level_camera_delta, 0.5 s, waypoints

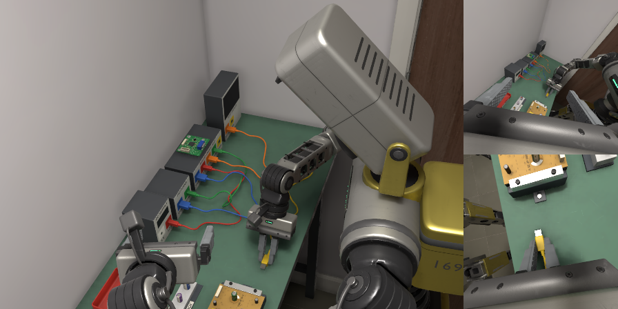R 26 1056 820, -15 92 -36, -92 -1 38, 15. L -134 671 572, 9 43 90, 100 -8 -6, 110. Base. Camera 1071, -4 66 75, 100 6 0

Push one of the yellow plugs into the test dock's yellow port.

R496464517500512500485 B500500500
